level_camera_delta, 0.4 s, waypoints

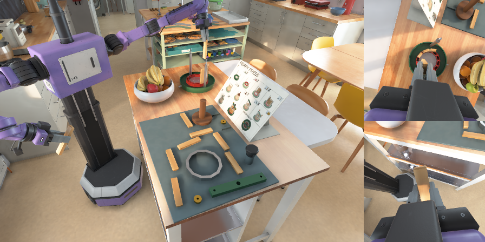R -495 591 616, 47 71 53, 75 0 -66, 26. L 150 446 1377, 16 93 -34, -89 -1 -45, 11. Base. Camera 1674, -1 64 77, 100 1 0

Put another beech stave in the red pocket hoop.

R500500500500500500475 L516610519501500499489 B500500500
